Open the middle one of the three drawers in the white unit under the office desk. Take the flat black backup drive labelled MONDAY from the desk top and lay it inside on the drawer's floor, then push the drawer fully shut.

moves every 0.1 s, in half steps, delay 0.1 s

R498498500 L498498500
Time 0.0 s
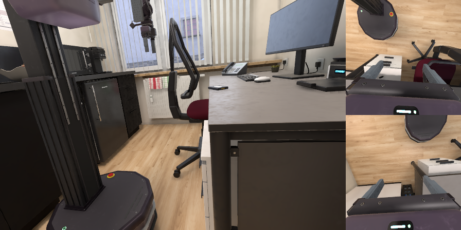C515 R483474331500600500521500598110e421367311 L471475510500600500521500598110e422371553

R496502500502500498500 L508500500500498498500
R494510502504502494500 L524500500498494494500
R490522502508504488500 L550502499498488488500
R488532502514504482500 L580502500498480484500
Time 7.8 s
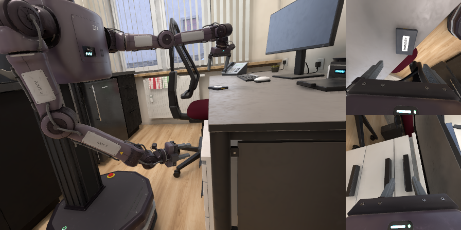C515 R512602436587513548517401496046e403535379 L570512519488593536405500469110e494464500

R500536498e502540500 L496536498e500540498
R498540498e504540502 L496538498e500542498
R498540500e504540502 L494538498e500544498
R500538500e504540500 L494538498e500544498
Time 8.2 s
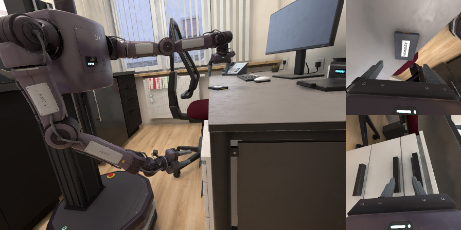C515 R512610436587513548517401496046e403542379 L570520519488593536405500469110e494470499

R500536500e502540500 L494536498e500542498
R498532498e498540498 L494532498e500538498
R498526498e492538496 L496524498e500532498
R498518500e496528498 L496516498e500524498
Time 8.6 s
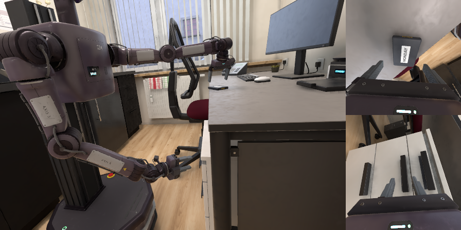C515 R512619436587513548517401496046e402553379 L570528519488593536405500469110e494481499

R498510500e502512500 L494508498
hold
hold
hold
R510496498
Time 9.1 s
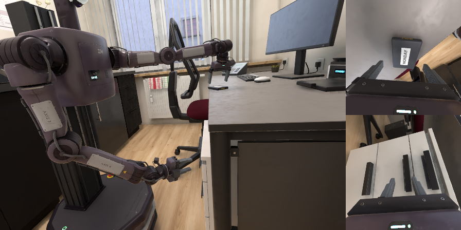C515 R512620436587513548517401496046e401555379 L570530519488593536405500469110e494482499

R524494496
R536494493500502500500
R544494491
R544494491
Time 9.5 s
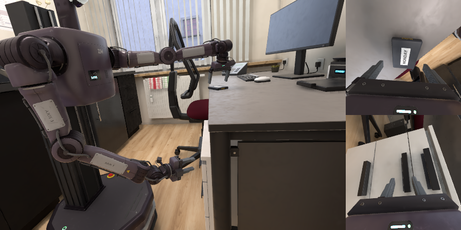C515 R518619435587513547517401496046e408554380 L570530519488593536405500469110e494482499

R536494491
R524496492
R514498496
R504500498
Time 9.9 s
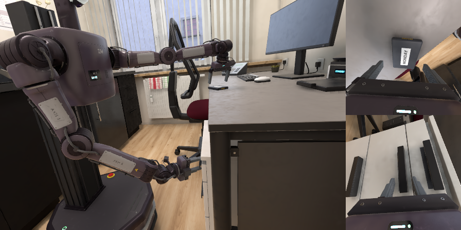C515 R525618433587513547517401496046e413553380 L570530519488593536405500469110e494482499

hold
R500498498500500500466
hold
hold
hold
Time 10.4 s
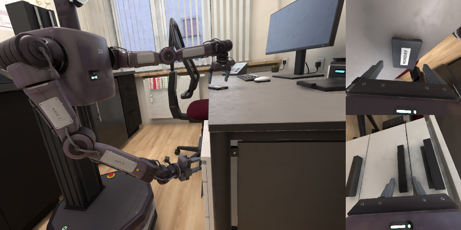C515 R526618433587513547517401496039e414553380 L570530519488593536405500469110e494482499

hold
hold
hold
R492498502
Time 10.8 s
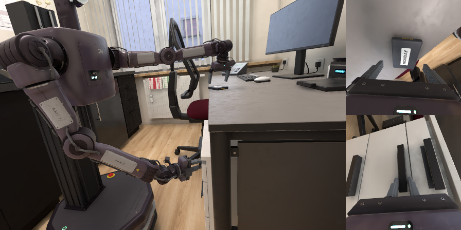C515 R526619433587513547516401497024e414553380 L570530519488593536405500469110e494482499

R484498504
R470498507
R454498511
R438498513
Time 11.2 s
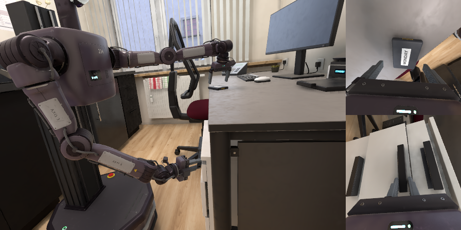C515 R521619434588512547516401497024e409554380 L570530519488593536405500469110e494482499

R428498515 L494496498
R420498518
R414498520
R410498522e432496493
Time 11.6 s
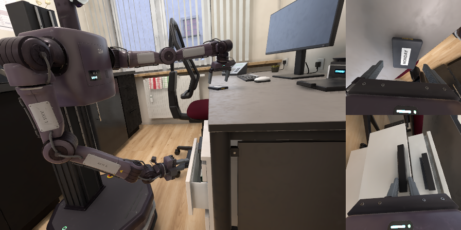C515 R504619438588513547516401497024e393555379 L570530519488593536405500469110e494482499

R410498522 L494498498
R410498522
R412498522
R418498520
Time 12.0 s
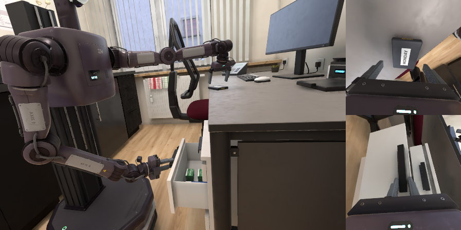C515 R484619442588513547516401497024e379553378 L570530519488593536405500469110e494482499

R428498517
R442498515
R454498511
R468498509
